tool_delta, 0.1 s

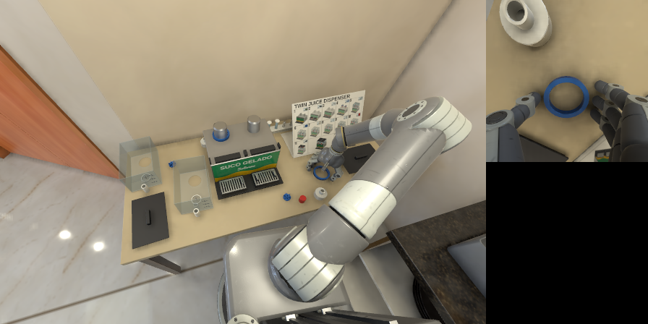R 420 897 559, -1 100 1, -75 -2 66, 97, tips 0 -61 176, 30 58 178, 0 59 178, -30 59 178. Base. Camera 920, 0 82 57, 100 0 0

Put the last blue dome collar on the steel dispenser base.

R500500500500500500490t500504500i500496500m500496500r500496500 B500500500
